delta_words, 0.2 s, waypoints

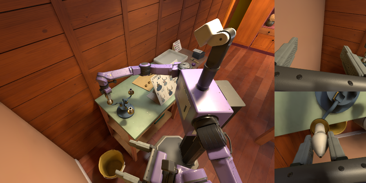R -273 792 702, 2 100 0, 68 -1 -73, 34. L -52 455 133, -93 7 35, 36 13 92, 94. Base. Camera 1001, -3 72 69, 100 4 0

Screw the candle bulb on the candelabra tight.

R right 1 near 1 open 14 L right 0 B500500500
